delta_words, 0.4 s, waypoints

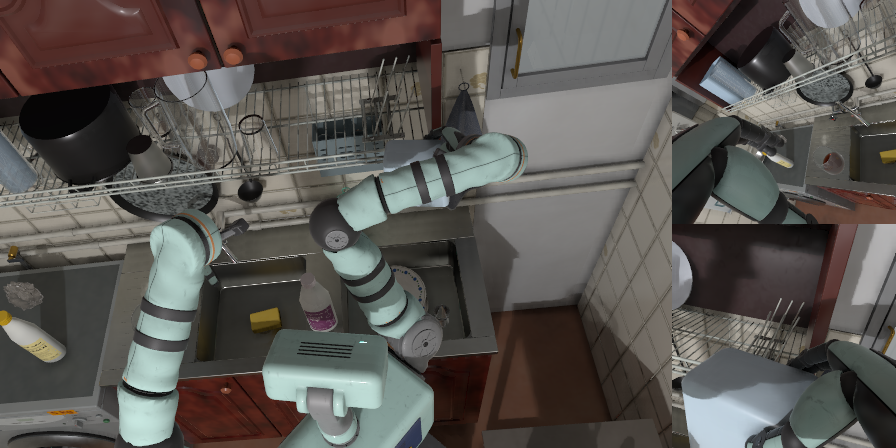R 54 855 727, -61 79 12, 12 -6 99, 62, tips 13 5 104, 18 79 106, 3 79 105. L -346 779 482, 0 100 0, 73 0 -68, 81, tips 13 10 103, 18 -89 104, 3 -89 105. Camera 2485, -12 82 57, 99 14 0

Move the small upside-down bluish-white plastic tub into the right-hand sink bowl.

R right 124 down 81 away 2 tipnear 10 cw 1 tipright 3 close 15t501523497i500491501m500490499 L right 1
